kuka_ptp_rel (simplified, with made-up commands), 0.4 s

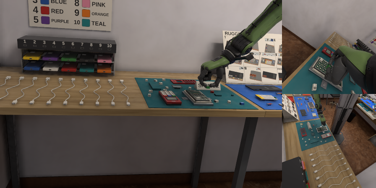R joints -57 55 100 8 40, 206 -369 60, 13 7 -99, 93 33 15, 4, tips 17 33 106, 19 59 108, 6 45 65, -10 42 57. Torso joints 840. Base. Camera 342 707 355, 12 -94 -31, -99 -15 7

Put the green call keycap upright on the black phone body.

PTP_REL {A1 -0.05, A2 0.05, A3 0.08, A4 -0.10, A5 0.04}
GRIP(0.3)
SET_base({forward 68.3, left -1.4, turn_left -2.44})
